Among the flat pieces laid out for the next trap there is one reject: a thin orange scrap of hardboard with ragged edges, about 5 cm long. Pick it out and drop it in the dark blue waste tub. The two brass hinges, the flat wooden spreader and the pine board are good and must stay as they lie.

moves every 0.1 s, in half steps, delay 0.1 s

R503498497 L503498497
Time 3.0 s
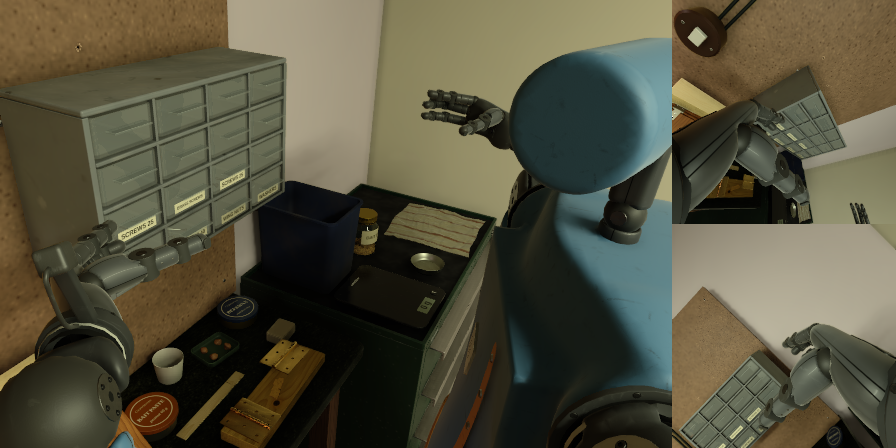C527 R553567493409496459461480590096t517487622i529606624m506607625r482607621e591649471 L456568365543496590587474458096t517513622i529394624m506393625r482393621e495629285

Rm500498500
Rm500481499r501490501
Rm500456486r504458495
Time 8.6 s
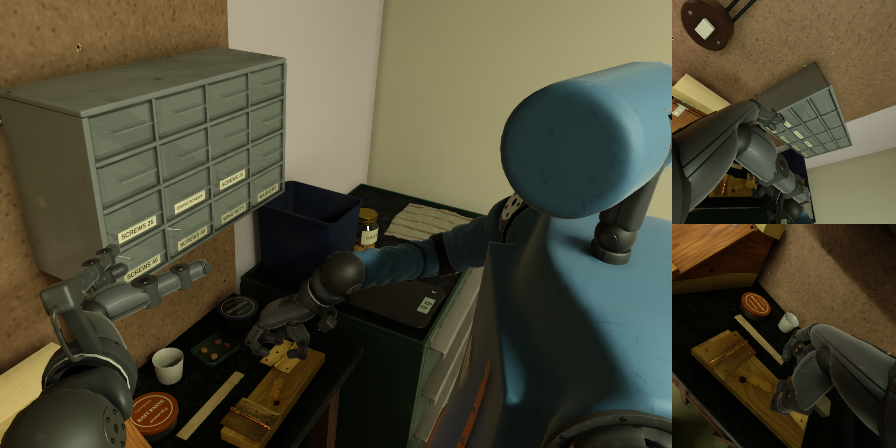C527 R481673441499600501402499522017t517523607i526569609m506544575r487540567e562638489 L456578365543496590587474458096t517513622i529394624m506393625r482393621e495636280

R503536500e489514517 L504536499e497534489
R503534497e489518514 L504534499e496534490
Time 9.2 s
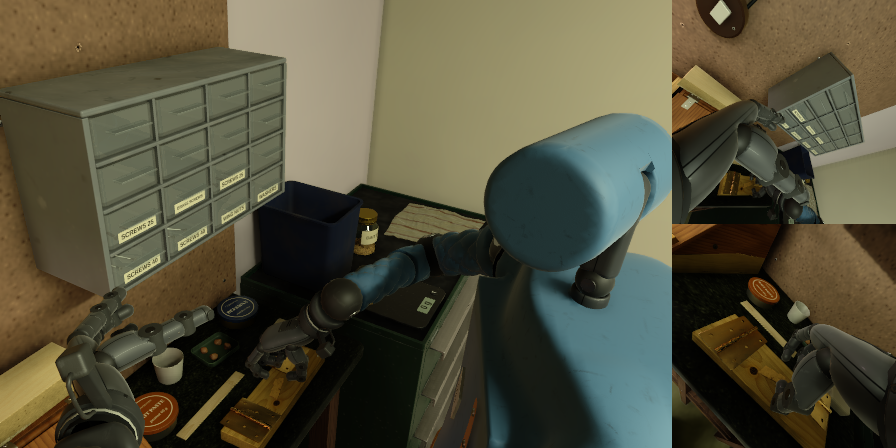C527 R481684441499600500402499522017t517523607i526569609m506544575r487540567e558643495 L456590365543496590587474458096t517513622i529394624m506393625r482393621e494646276

Le499498496
hold
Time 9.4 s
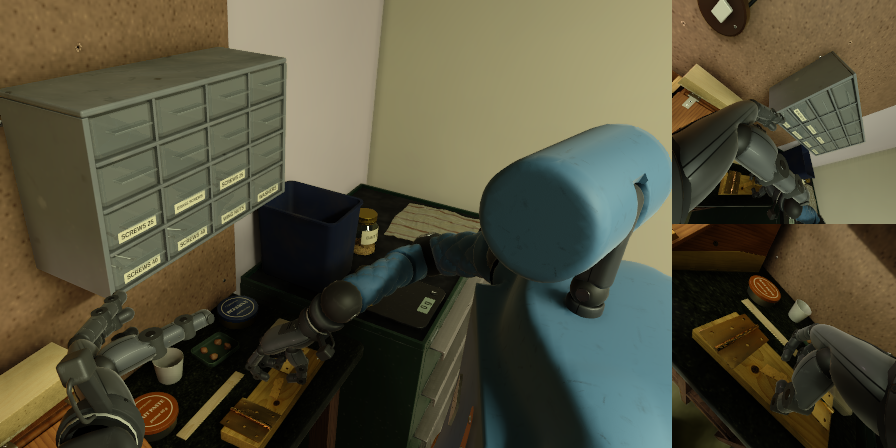C527 R481684441499600501402499522017t517523607i526569609m506544575r487540567e558642495 L456590365543496590587474458096t517513622i529394624m506393625r482393621e494646275

hold
hold
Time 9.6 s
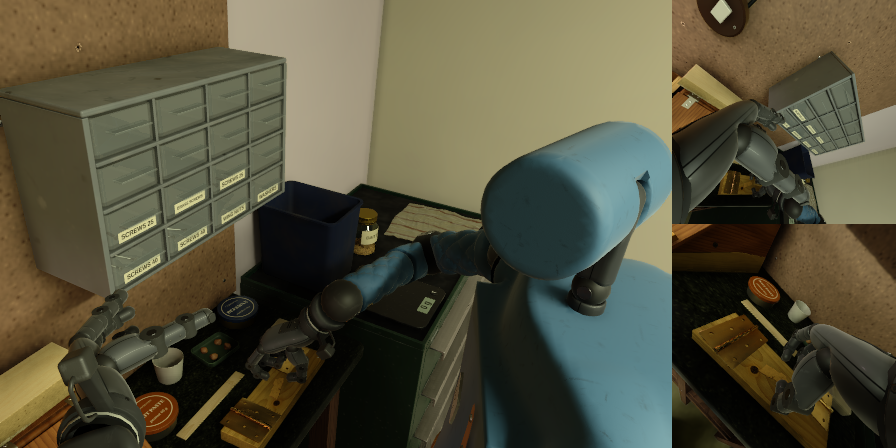C527 R482684441499600500402499522017t517523607i526569609m506544575r487540567e558642495 L456590365543496590587474458096t517513622i529394624m506393625r482393621e494646275

R500500500
R499502501500502500500
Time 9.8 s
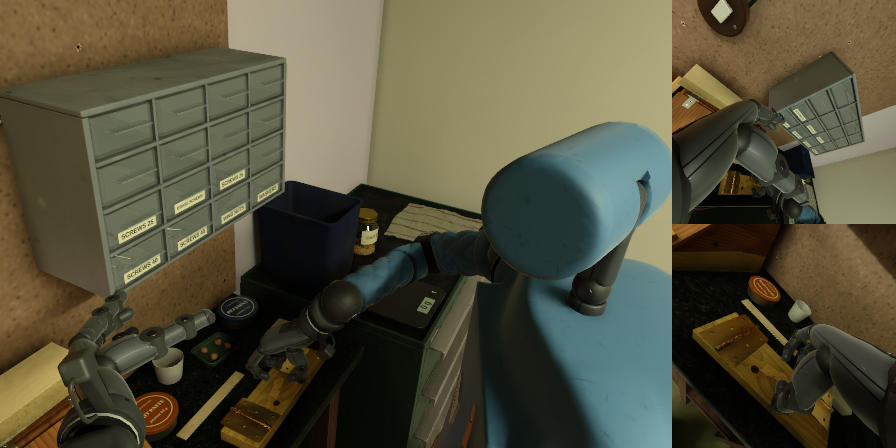C527 R481685441499600500402499522017t517523607i526569609m506544575r487540567e558642495 L456590365543496590587474458096t517513622i529394624m506393625r482393621e494646275

R499506501
R497508500500502500500
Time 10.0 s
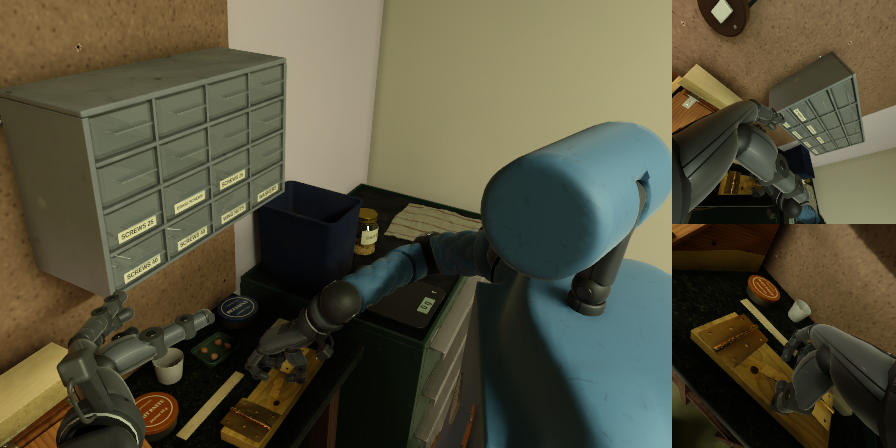C527 R481685441499600500403499522017t517523607i526569609m506544575r487540567e558643495 L456590365543496590587474458096t517513622i529394624m506393625r482393621e494646275

R496508501500502500500
R496508501500504500500
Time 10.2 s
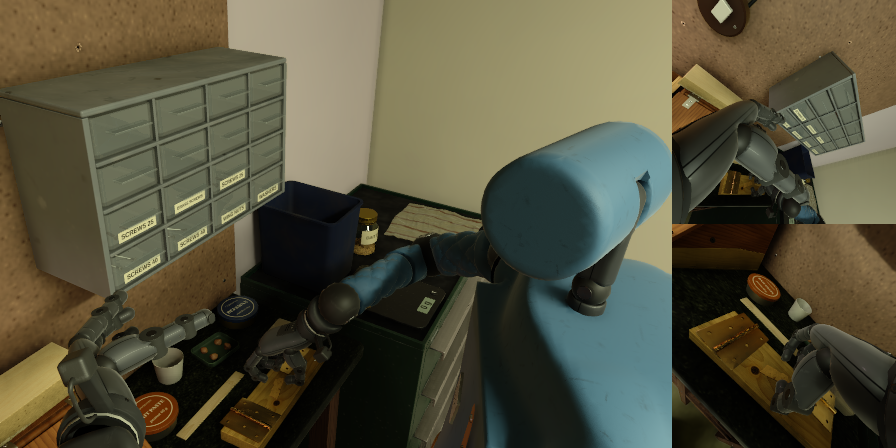C527 R480686441500600500403500523017t517523607i526569609m506544575r487540567e557643495 L456590365543496590587474458096t517513622i529394624m506393625r482393621e494646275

R499508501
R500508500
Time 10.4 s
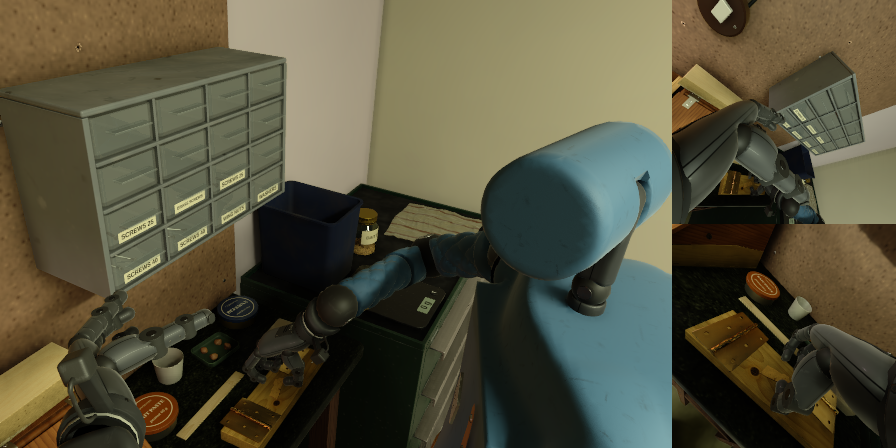C527 R480688442500600500403500525017t517523607i526569609m506544575r487540567e557644494 L456590365543496590587474458096t517513622i529394624m506393625r482393621e494646275

R503508500
R503510500
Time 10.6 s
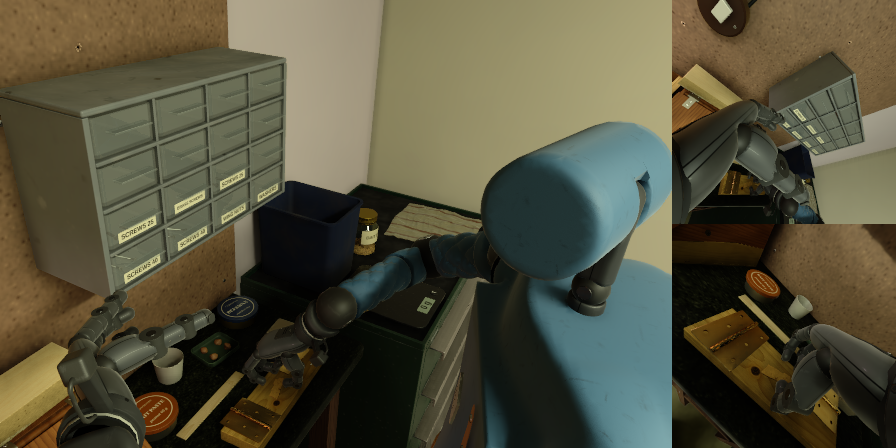C527 R480689442500600500403500525017t517523607i526569609m506544575r487540567e557644494 L456590365543496590587474458096t517513622i529394624m506393625r482393621e494646275

R501510499
R501508499
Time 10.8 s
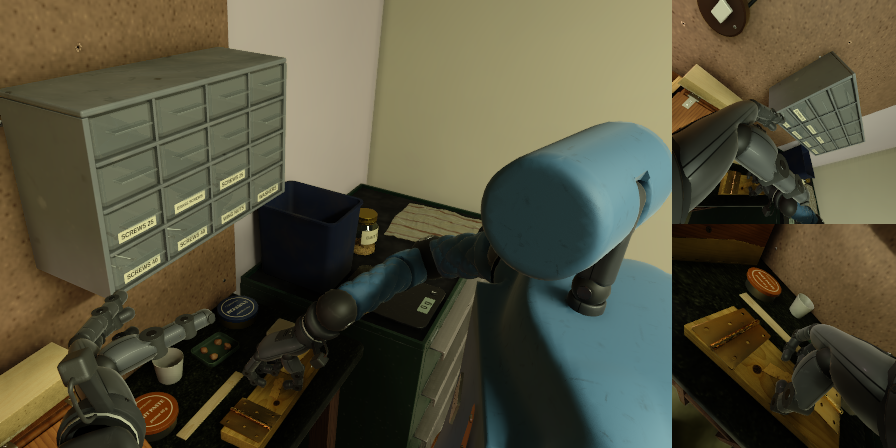C527 R480690442500600500403500525017t517523607i526569609m506544575r487540567e558644494 L456590365543496590587474458096t517513622i529394624m506393625r482393621e494646275

R501508499
R503510500
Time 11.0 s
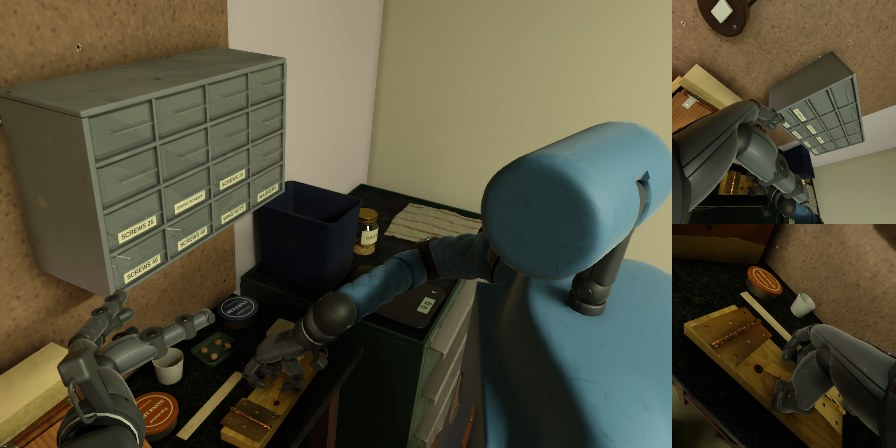C527 R480691442499600500403499525017t517523607i526569609m506544575r487540567e558645494 L456590365543496590587474458096t517513622i529394624m506393625r482393621e494646275

R503498500
hold
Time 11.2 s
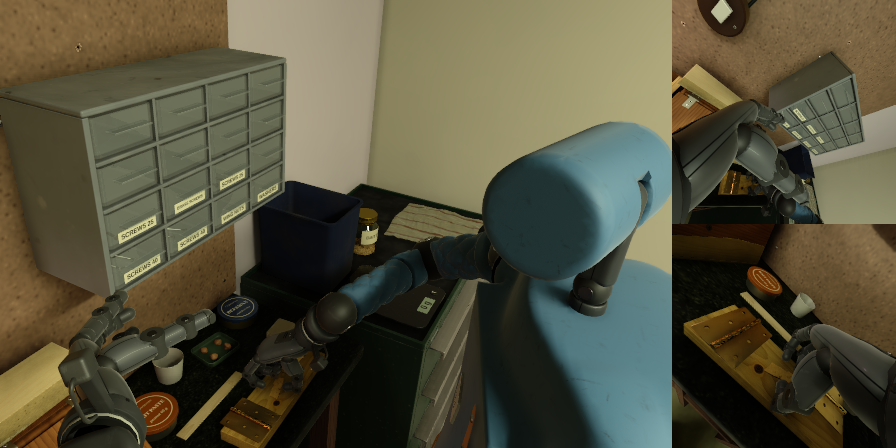C527 R480691442499600500403499525017t517523607i526569609m506544575r487540567e558645494 L456590365543496590587474458096t517513622i529394624m506393625r482393621e494646275

Rt500500501
hold
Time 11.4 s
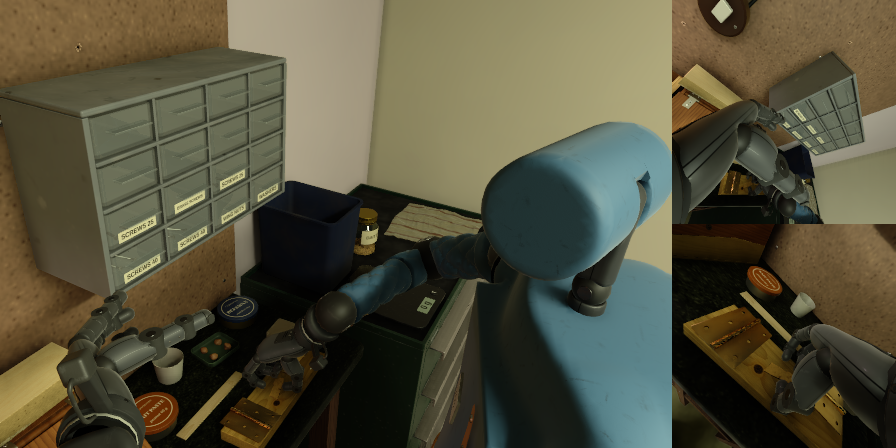C527 R479691442500600500403500525017t517523607i526569609m506544575r487540567e558645494 L456590365543496590587474458096t517513622i529394624m506393625r482393621e494646275

hold
hold
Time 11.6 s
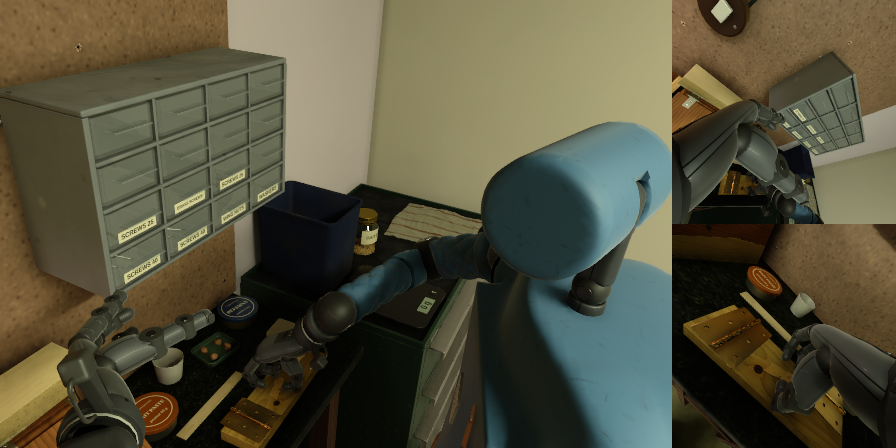C527 R480691442500600500403500525016t517523608i526569609m506544575r487540567e558645494 L456590365543496590587474458096t517513622i529394624m506393625r482393621e494646275

Rt500502500i500498500
Rt500505500i500495500
R504502499
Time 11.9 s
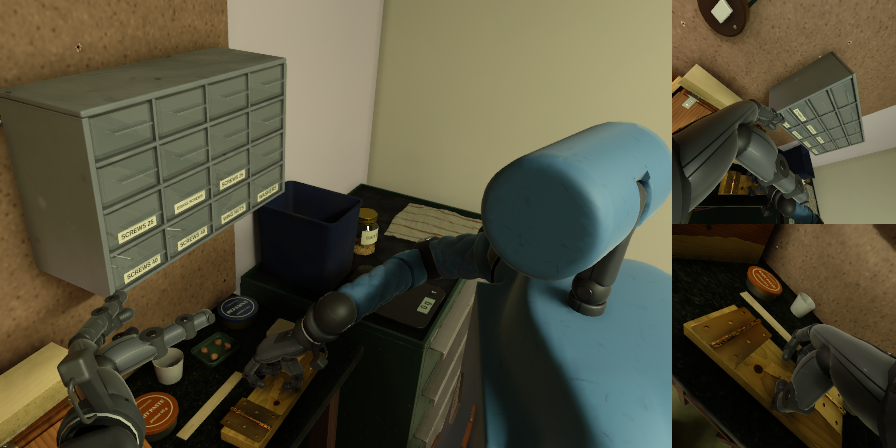C527 R480691442500600500403500525014t517525607i526567609m506544575r487540567e558645494 L456590365543496590587474458096t517513622i529394624m506393625r482393621e494646275

Ri500495500
R503502500i499495500
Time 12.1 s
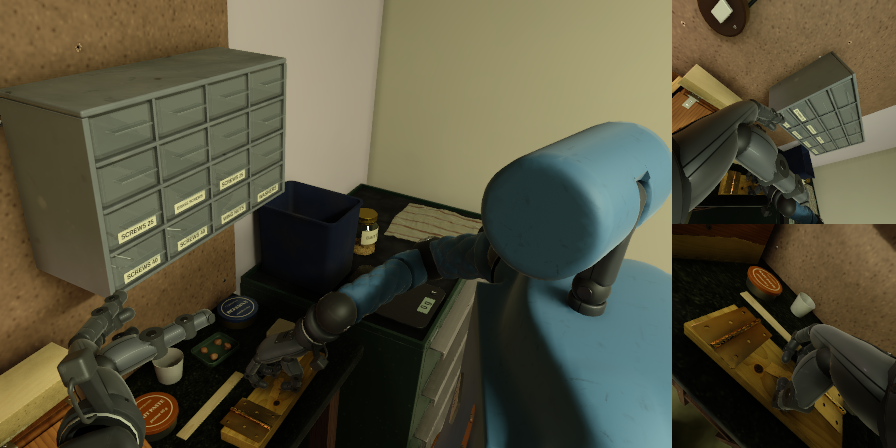C527 R480691442499600500403499525010t517528607i526564609m506544575r487540567e558645494 L456590365543496590587474458096t517513622i529394624m506393625r482393621e494646275

Rt500502500
Rt500502500i500495500
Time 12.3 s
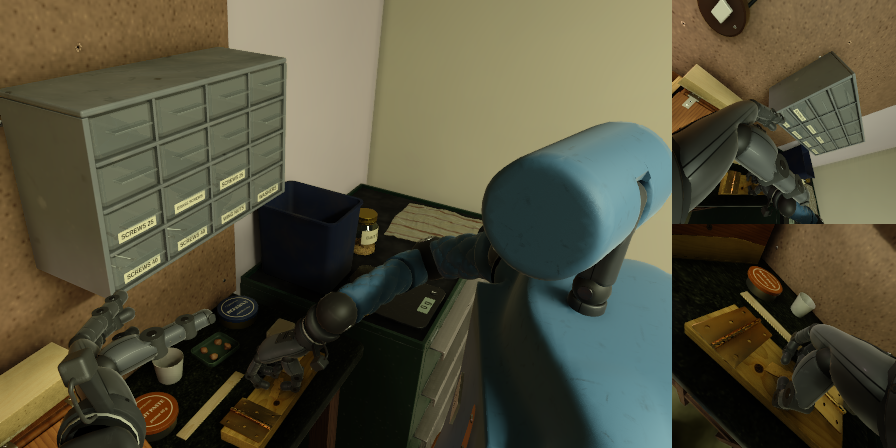C527 R480691442500600500403499525007t517528607i525561608m506544575r487540567e558645494 L456590365543496590587474458096t517513622i529394624m506393625r482393621e494646275

R501502499t500503500i500496500
Rt500503501i500496501
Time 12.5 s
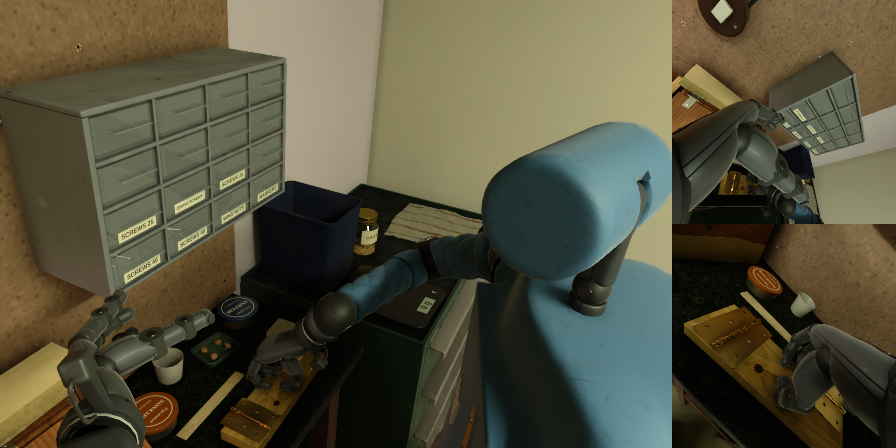C527 R480691442499600500403499525005t517530607i525558608m506544575r487540567e558645494 L456590365543496590587474458096t517513622i529394624m506393625r482393621e494646275

Rt500499500i500500501
R503504500t501502499i500498498m500500498r500500498
Rm500500497r500500497
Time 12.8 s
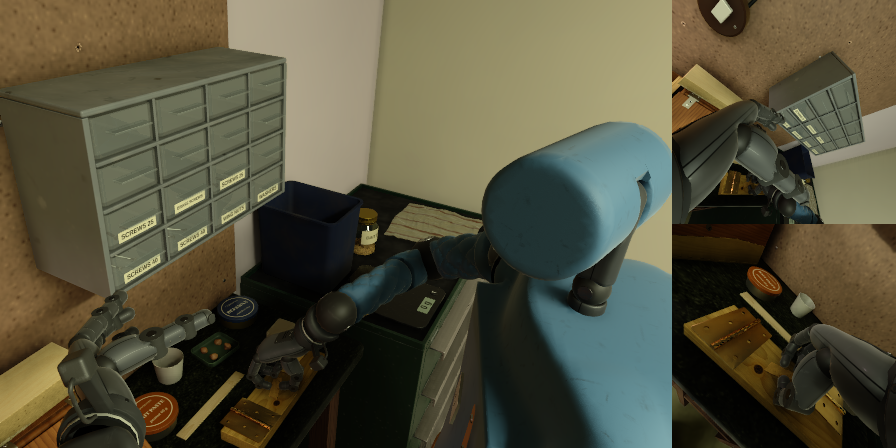C527 R480691442499600500403499525005t517529607i525558609m506544575r487540567e558645494 L456590365543496590587474458096t517513622i529394624m506393625r482393621e494646275

R504502499t501504499i500497498m500500497r500500497
Ri500496499m500500497r500500497
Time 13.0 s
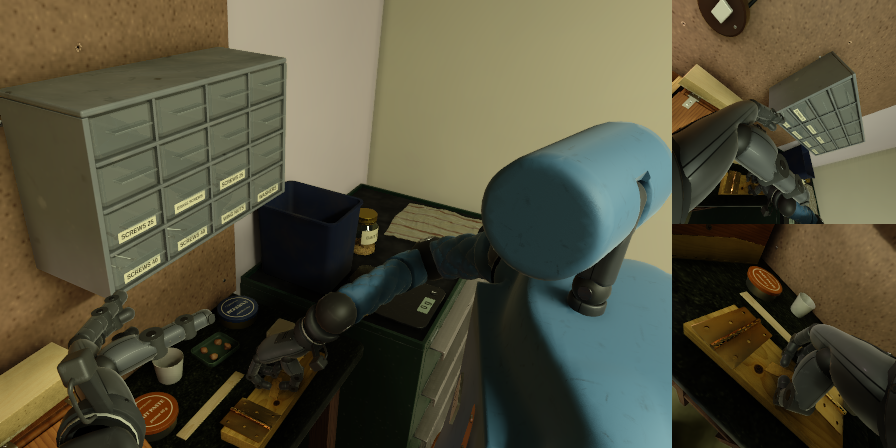C527 R480691442499600500403499525005t517530607i525559608m506544573r487540565e558645494 L456590365543496590587474458096t517513622i529394624m506393625r482393621e494646275

Rm500500497r500500497
Rm500500497r500500497
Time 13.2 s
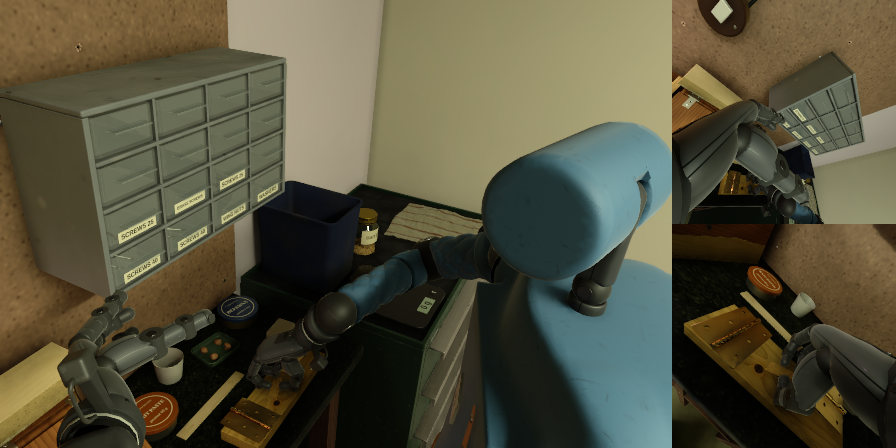C527 R480691442499600500403499525004t517530607i525558608m506544571r487540563e558645494 L456590365543496590587474458096t517513622i529394624m506393625r482393621e494646275

hold
Rm500500497r500501498
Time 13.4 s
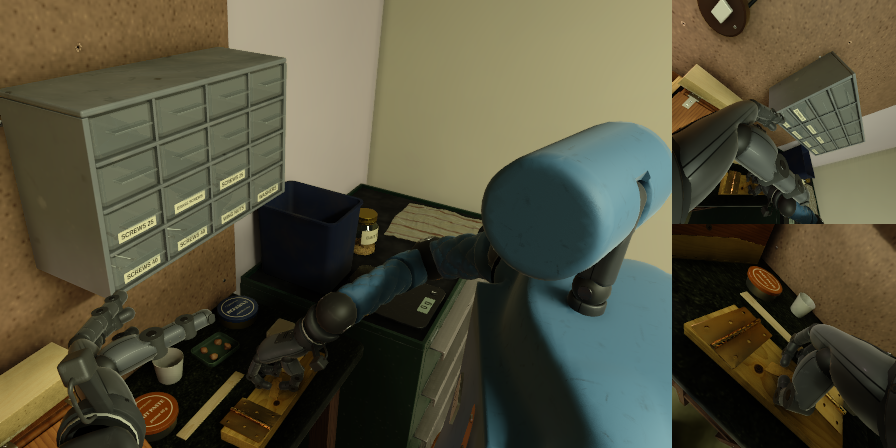C527 R480691442499600500403499525004t517530607i525558609m506544569r487540561e558645494 L456590365543496590587474458096t517513622i529394624m506393625r482393621e494646275

R503496500
R503486500
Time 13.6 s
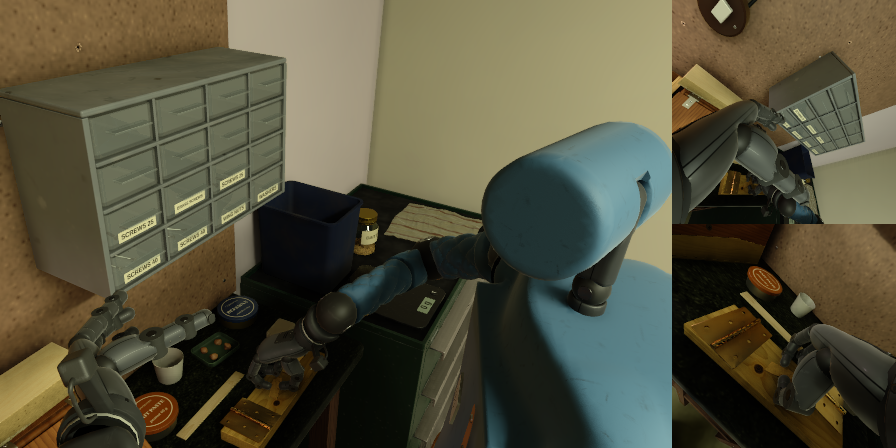C527 R480691442500600500403500525004t517530607i525558609m506544567r487541560e558645494 L456590365543496590587474458096t517513622i529394624m506393625r482393621e494646275

R503472500m500500498r500501498
R501462499
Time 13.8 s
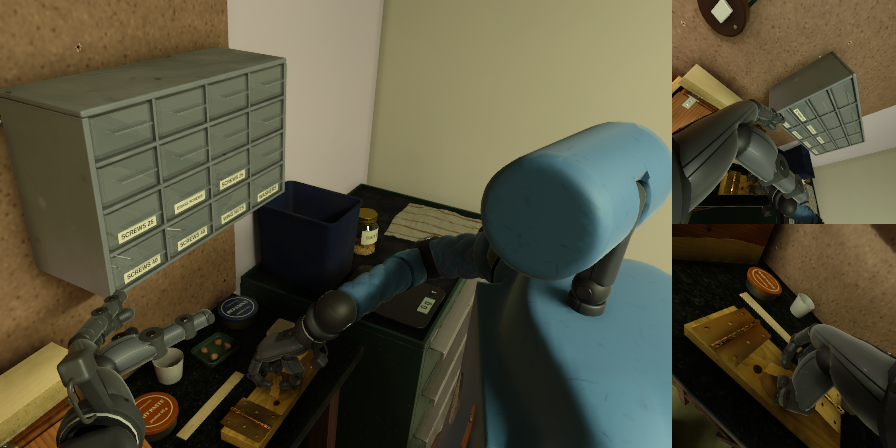C527 R480688442500600500403500525004t517530607i525558609m506544566r487541559e557644494 L456590365543496590587474458096t517513622i529394624m506393625r482393621e494646275

R501460499
R503464500
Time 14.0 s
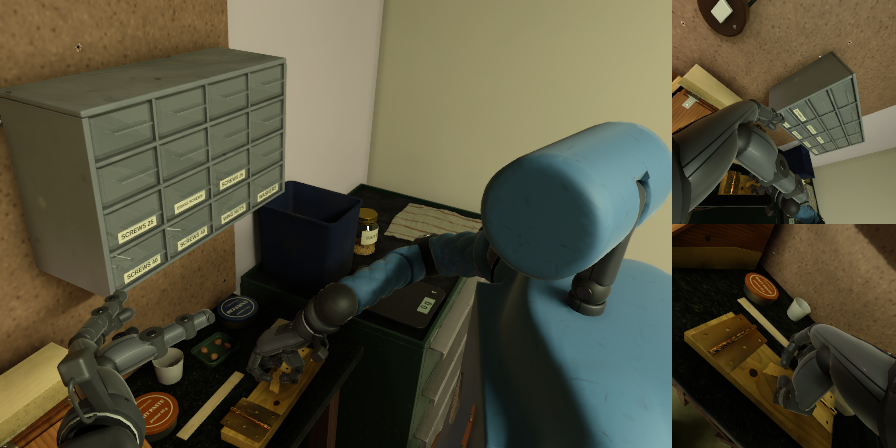C527 R480684442500600500403500525004t517530607i525558609m506544565r487542558e556642495 L456590365543496590587474458096t517513622i529394624m506393625r482393621e494646275

R503476500
hold
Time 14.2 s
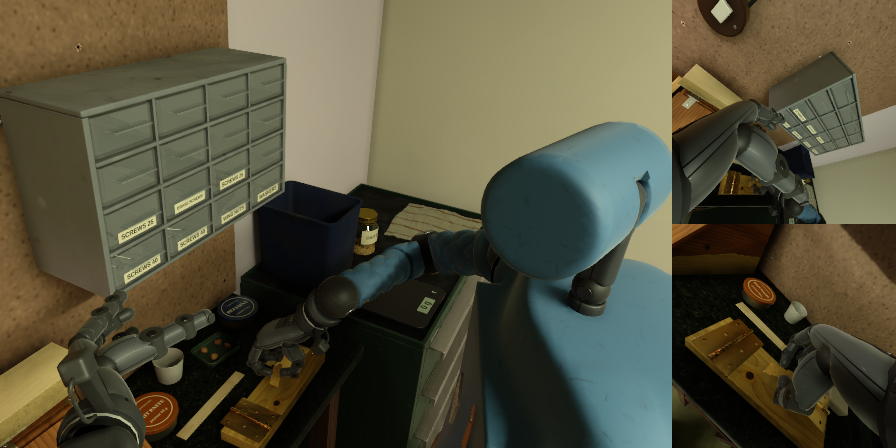C527 R480681442500600500403499525004t517530607i525558609m506544565r487542558e556641495 L456590365543496590587474458096t517513622i529394624m506393625r482393621e494646275

R501496499
hold
hold
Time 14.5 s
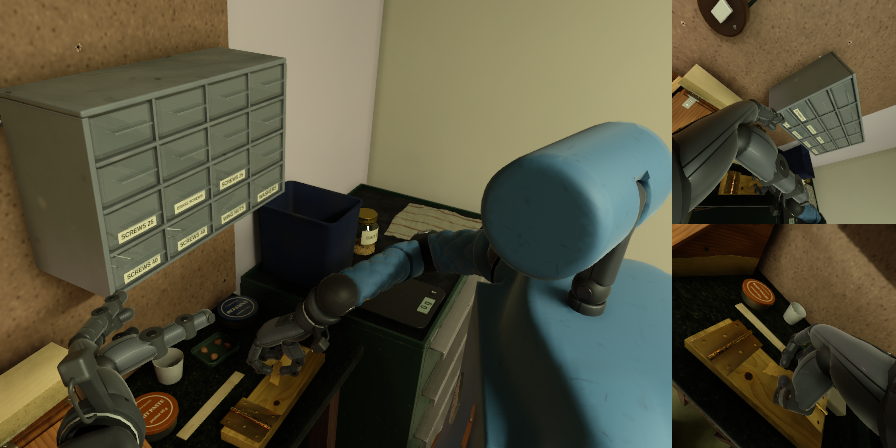C527 R480681442500600500403500525004t517530607i525558609m506544565r487542558e556641495 L456590365543496590587474458096t517513622i529394624m506393625r482393621e494646275

hold
R506486503496502504500
R511470508493504507500
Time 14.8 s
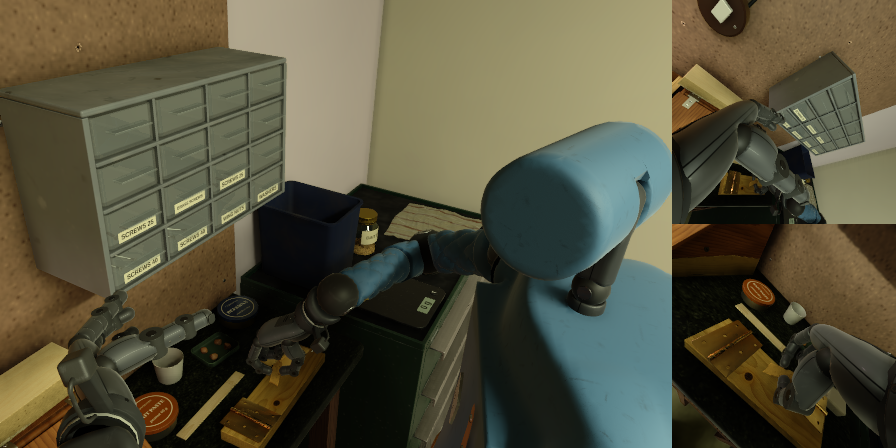C527 R480681442499600500403499525004t517530607i525558609m506544565r487542558e556641496 L456590365543496590587474458096t517513622i529394624m506393625r482393621e494646275

R518450521487508513500
R524432532483514517500
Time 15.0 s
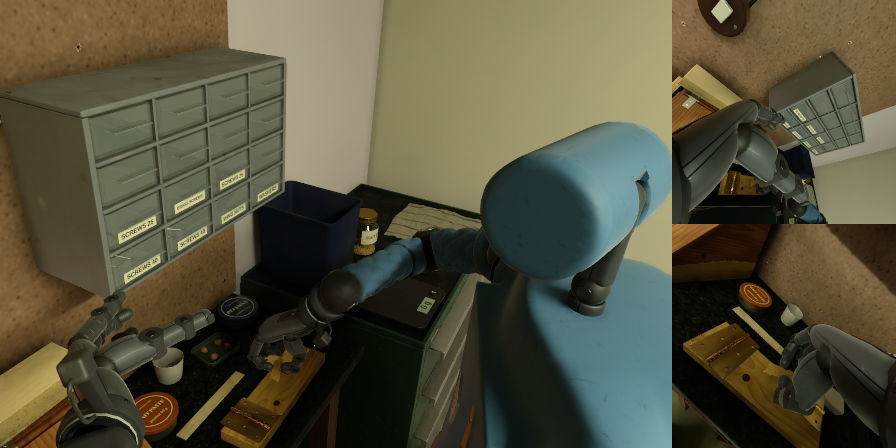C527 R481677443496600497404497527004t517530607i525558609m506544565r487542558e560638499 L456590365543496590587474458096t517513622i529394624m506393625r482393621e494646275

R530426547480516520500
R530428558479516521500
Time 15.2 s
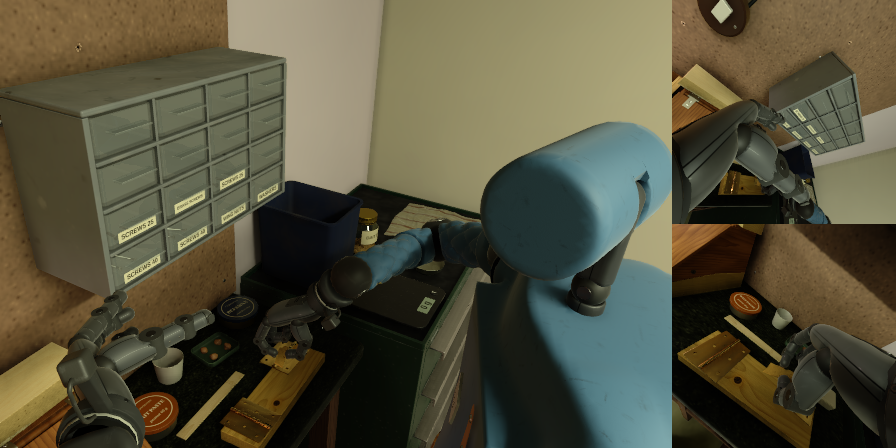C527 R483669447488599490406492533004t517530607i525558609m506544565r487542558e568631503 L456590365543496590587474458096t517513622i529394624m506393625r482393621e494646275

R530432566479516521500
R531438571479516521500
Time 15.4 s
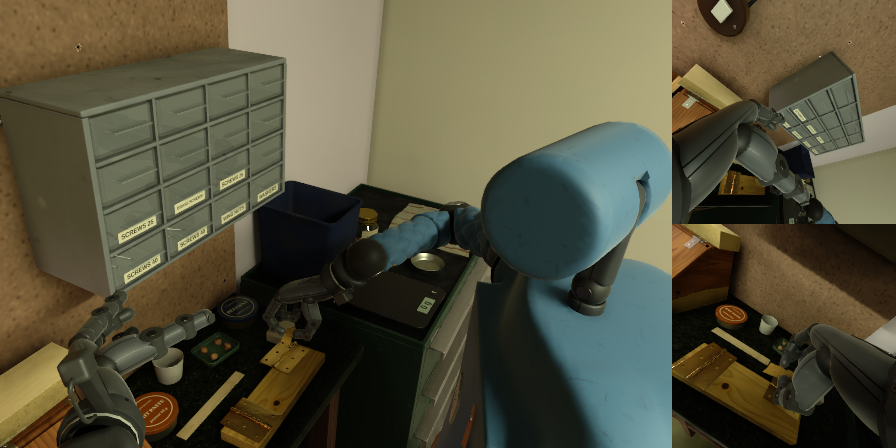C527 R486662454479596483409487539004t517530607i525558609m506544565r487542558e579619508 L456590365543496590587474458096t517513622i529394624m506393625r482393621e494646275

R531442573479514521500
R529446576479514521500
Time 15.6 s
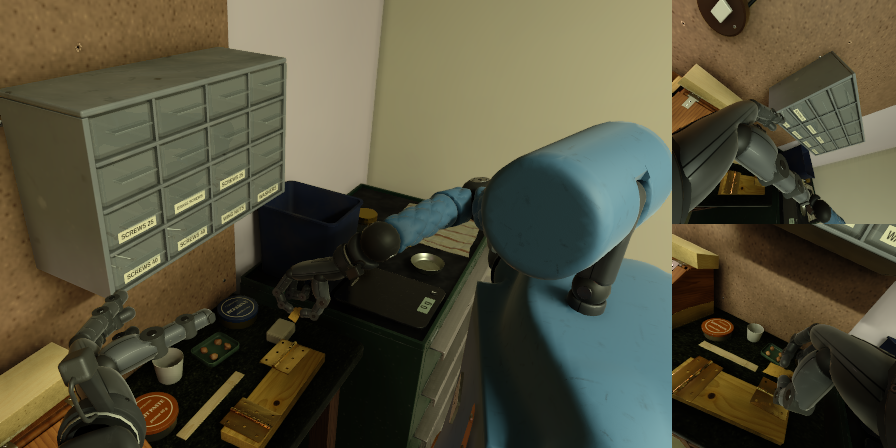C527 R489655461471593477413484546004t517530607i525558609m506544565r487542558e590602509 L456590365543496590587474458096t517513622i529394624m506393625r482393621e494646275

R526450579477516523500
R526454582477516523500e572422467
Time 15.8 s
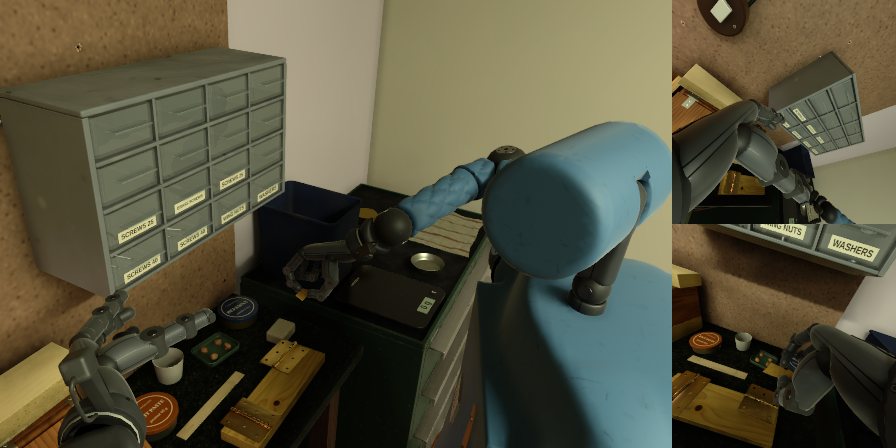C527 R491650470462588472417481552004t517530607i525558609m506544565r487542558e598587506 L456590365543496590587474458096t517513622i529394624m506393625r482393621e494646275

R527458586479516521500e578474470
R526464588479516521500e575512476
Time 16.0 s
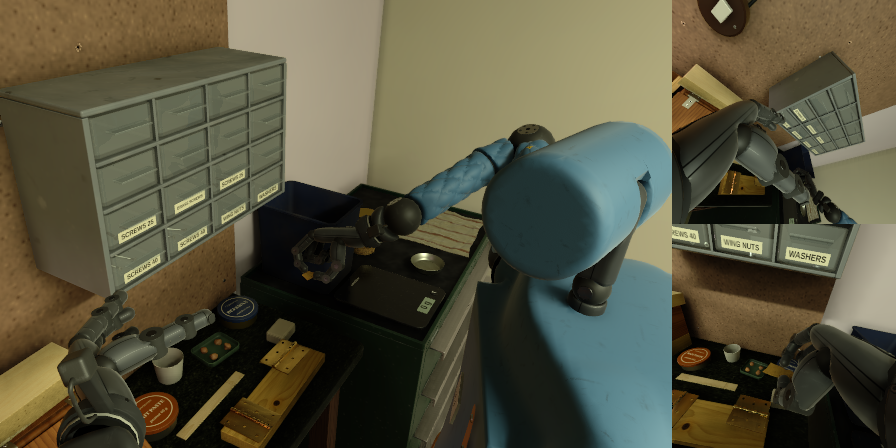C527 R494645479453582467422479558004t517530607i525558609m506544565r487542558e607583502 L456590365543496590587474458096t517513622i529394624m506393625r482393621e494646275

R523468588479516521500e565532480
R521472589479516521500e554540483
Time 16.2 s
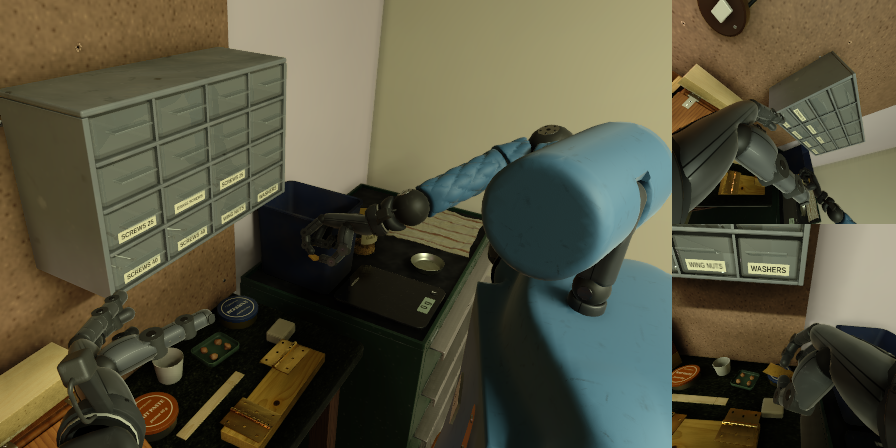C527 R496641489445575464427478565004t517530607i525558609m506544565r487542558e614586500 L456590365543496590587474458096t517513622i529394624m506393625r482393621e494646275

R517474590483520520500e541542487
R514476593487522516500e528540491
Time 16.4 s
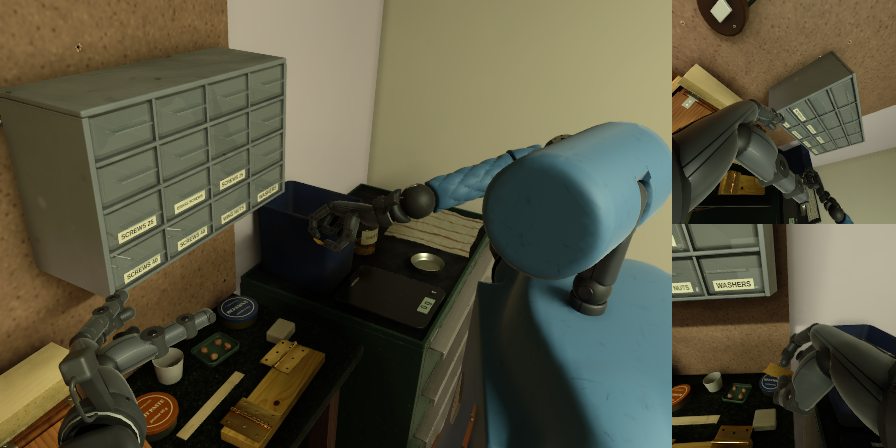C527 R498638499436567462433477571004t517530607i525558609m506544565r487542558e619591498 L456590365543496590587474458096t517513622i529394623m506393625r482393621e494646276

R510478595490526510500e518536496
R507482595494530506500e508532500
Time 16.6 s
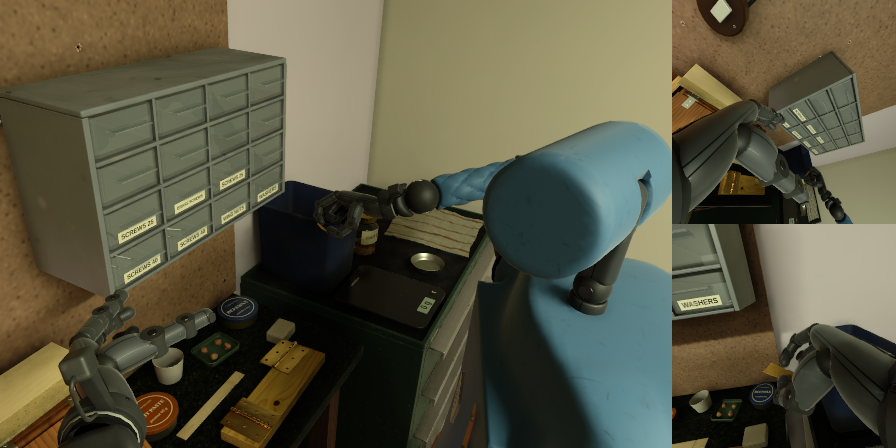C527 R499636509430562465441477578004t517530607i525558609m506544565r487542558e621594497 L456590365543496590587474458096t517513622i529394624m506393625r482393621e494646275

R504486592499532501500
R499490589500534500500
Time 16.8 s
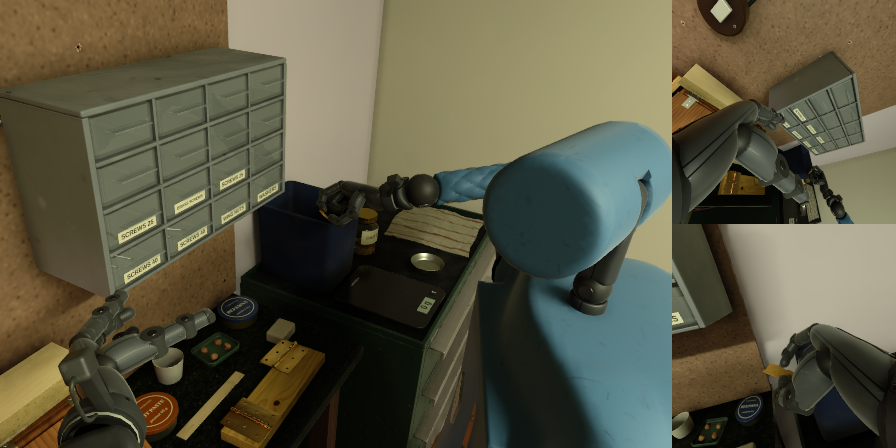C527 R499634520425560472451478584004t517530607i525558609m506544565r487542558e621597498 L456590365543496590587474458096t517513622i529394624m506393625r482393621e494646275

R493494589501534499500
R489498588501534499500
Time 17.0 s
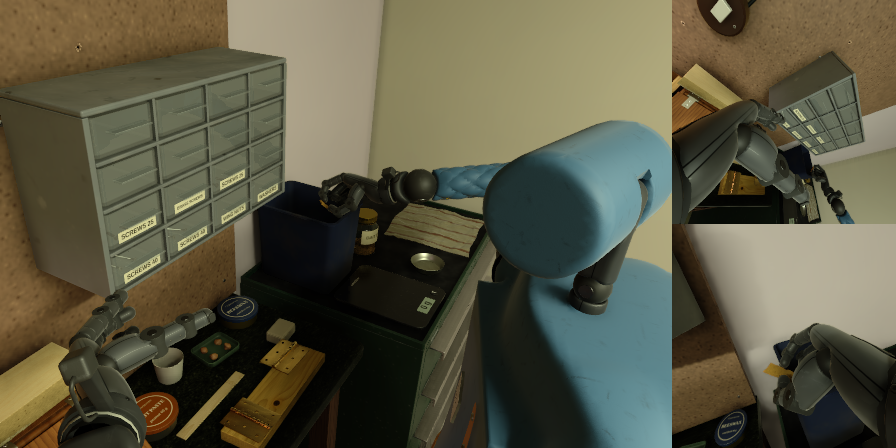C527 R498634531423560482462478590004t517530607i525558609m506544565r487542558e619599499 L456590365543496590587474458096t517513622i529394624m506393625r482393621e494646275

R483504582501534499500
R480508576501534499500
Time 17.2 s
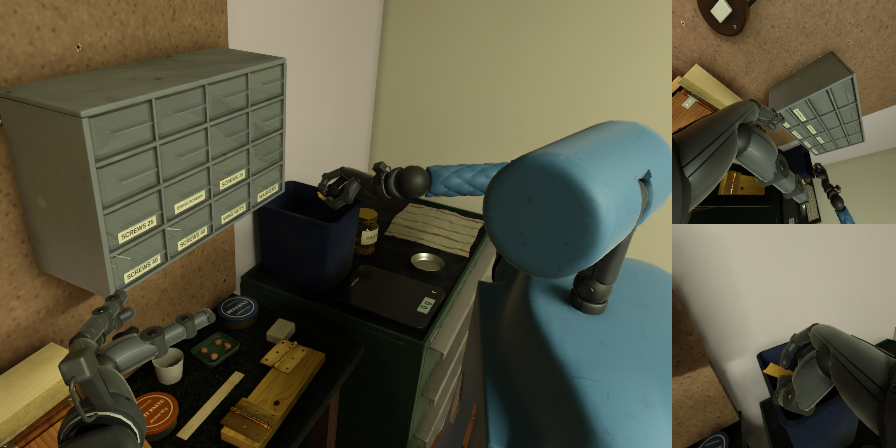C527 R497634541421561491473479594004t517530607i525558609m506544565r487542558e614601502 L456590365543496590587474458096t517513622i529394624m506393625r482393621e494646275

R479510564501530499500
R480510548503522500500t500502499i500497498
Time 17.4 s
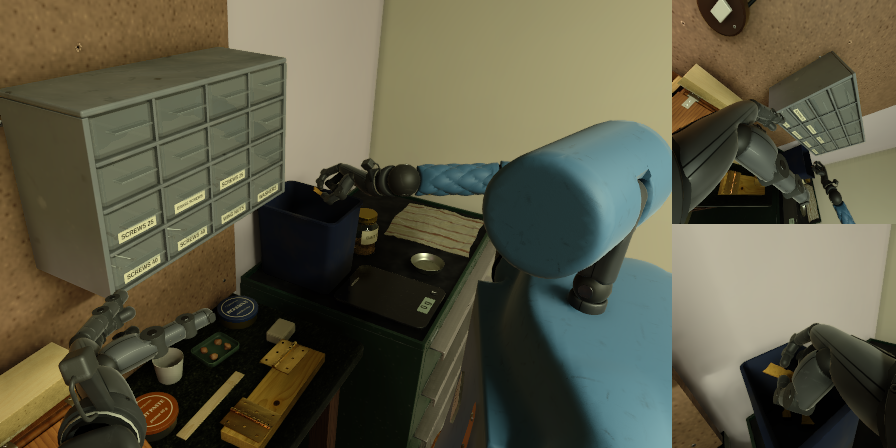C527 R494636550421562501485479596004t517530607i525558609m506544565r487542558e609603504 L456590366543496590587474458096t517513622i529394624m506393625r482393621e494646275

R486506531501516501500t500501500i500499500
R492504517500510500500t500499500i500501500
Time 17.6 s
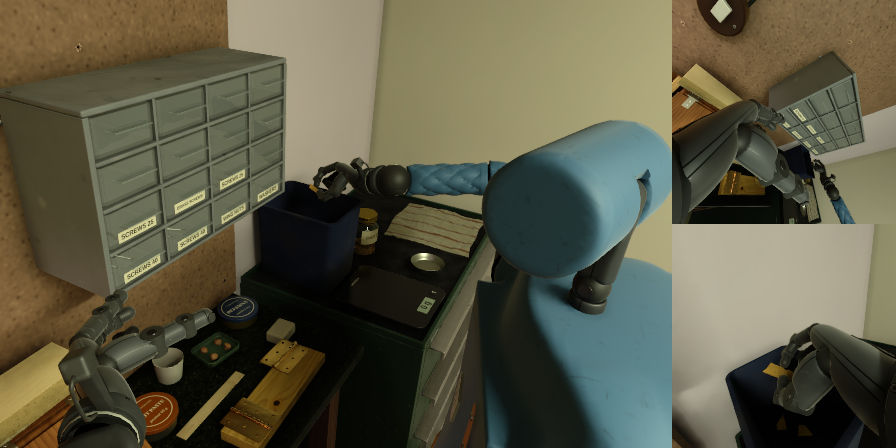C527 R492637555422562507492478597004t517530607i525558609m506544565r487542558e605603505 L456590366543496590587474458096t517513622i529394624m506393625r482393621e494646275

R497500506t500498500i500502500
R501498499500502500500t500497500i500503500
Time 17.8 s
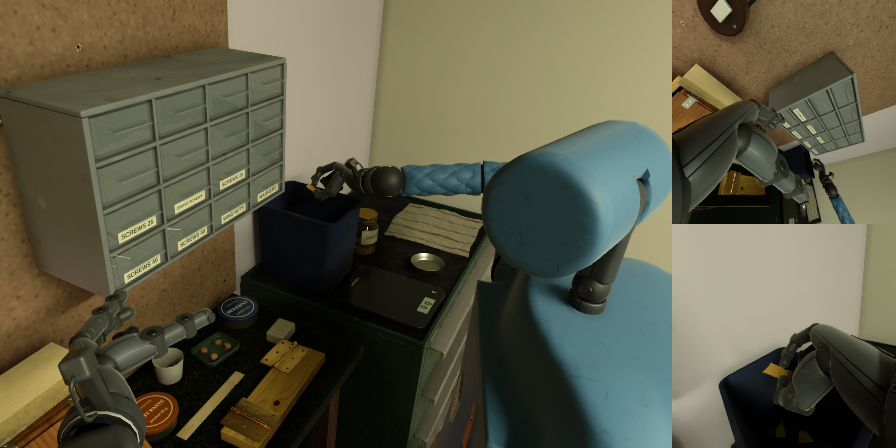C527 R491638557422562509494478597005t517530607i525558609m506544565r487542558e604603506 L456590365543496590587474458096t517513622i529394624m506393625r482393621e494646275

R501496496t500493501i501509500m500499504r500499504
Rt500489500i501513500m500500506r500499505
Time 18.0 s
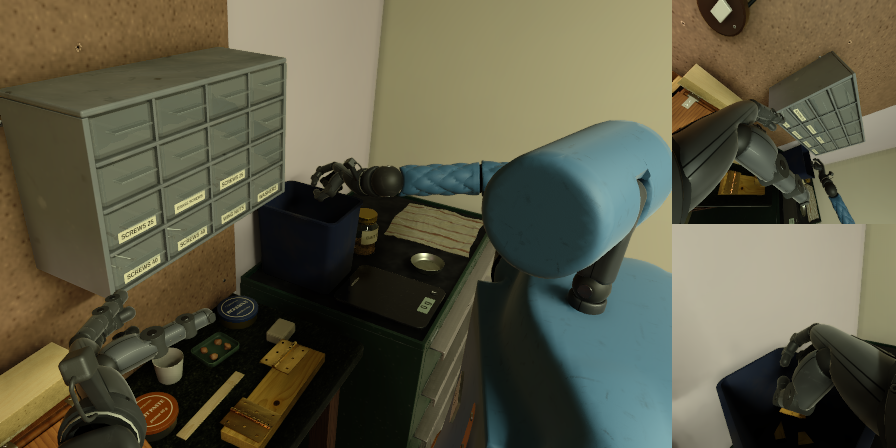C527 R491638557422562510495478598008t517527607i525561609m506544565r487542558e604603506 L456590365543496590587474458096t517513622i529394624m506393625r482393621e494646275

Rt500486504i501517501m500500506r500499506
Ri501513503m500500505r500499505
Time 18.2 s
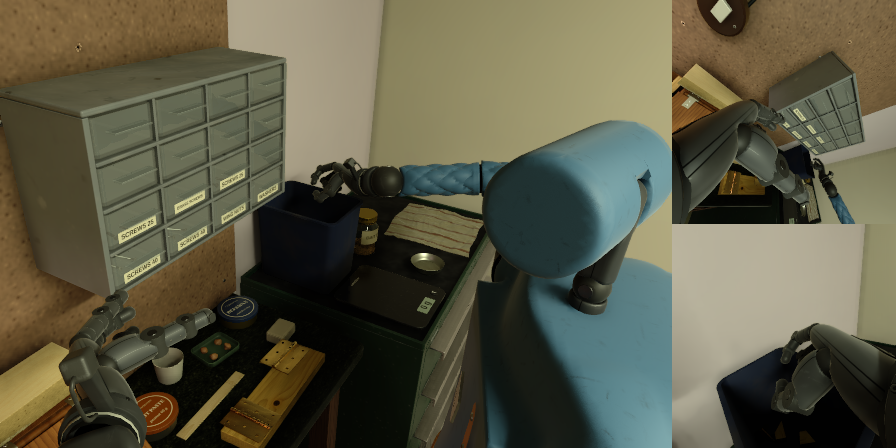C527 R491638557422562510495478598020t517520608i526570609m506544570r487541562e604603506 L456590365543496590587474458096t517513622i529394624m506393625r482393621e494646275

Rt500495502m500500504
R503496494r500500502
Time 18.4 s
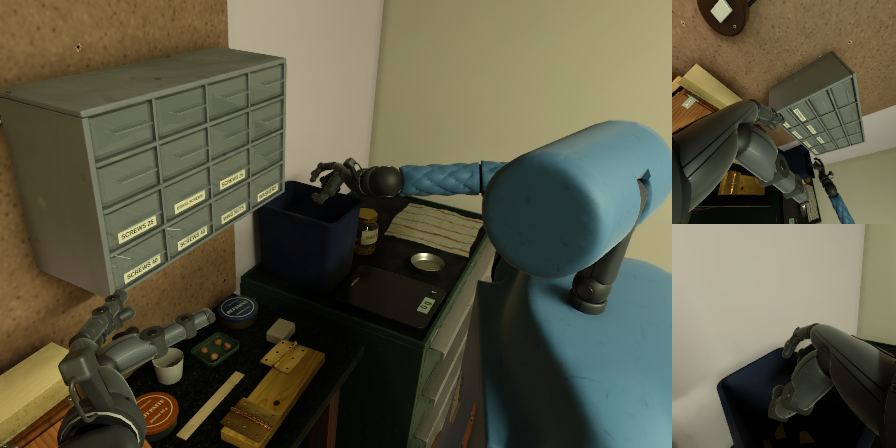C527 R491638557422562510495478597031t517513611i527579611m506543573r487540565e604603506 L456590365543496590587474458096t517513622i529394624m506393625r482393621e494646275

hold
hold
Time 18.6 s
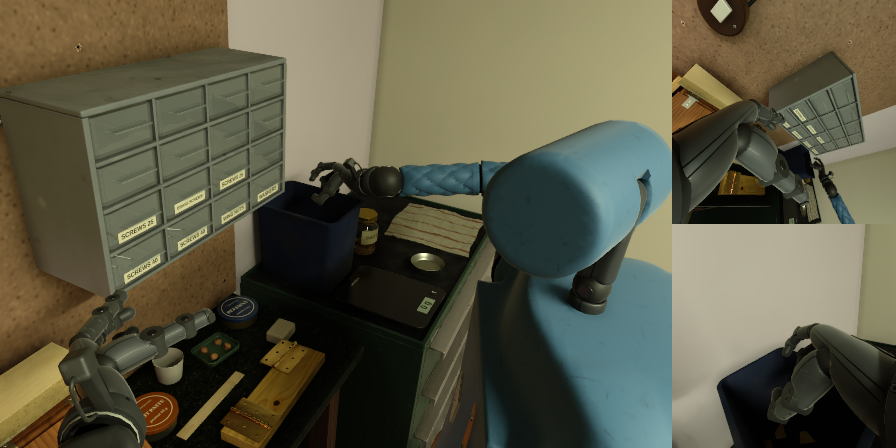C527 R491638556422562510495478597032t517513611i527580612m506544574r487540566e604603506 L456590365543496590587474458096t517513622i529394624m506393625r482393621e494646275

hold
R503484497t500494507i500506507
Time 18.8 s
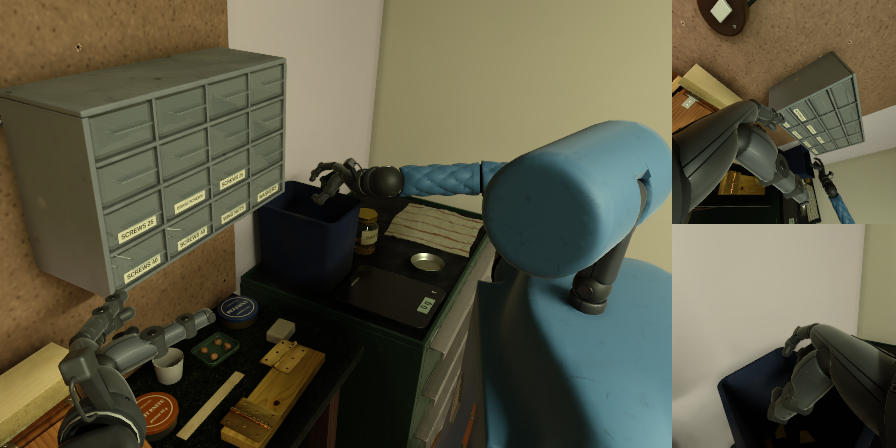C527 R491638556422562510495478597032t517513611i527580612m506544574r487540566e604603506 L456590365543496590587474458096t517513622i529394624m506393625r482393621e494646275

R503468494t500493509i500504509
R506446491i500503507
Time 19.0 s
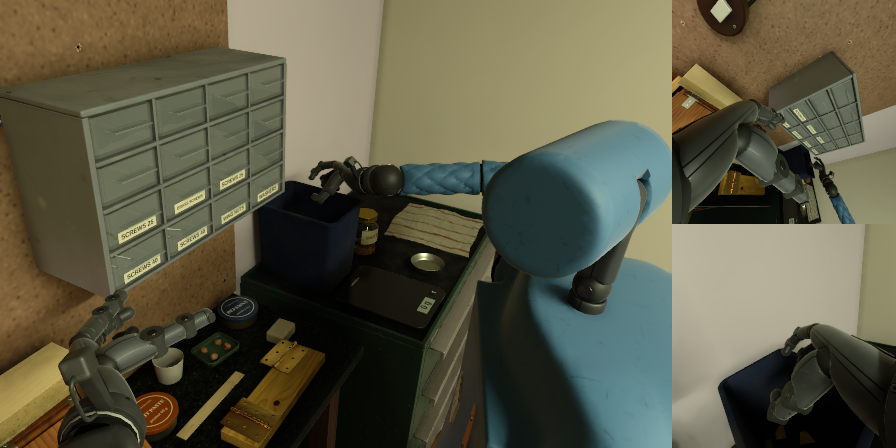C527 R491635556422562510495478597040t517508617i527585618m506544574r487540566e604603506 L456590366543496590587474458096t517513622i529394624m506393625r482393621e494646275

R508428489i500503503
R513414482t500499502i500503502
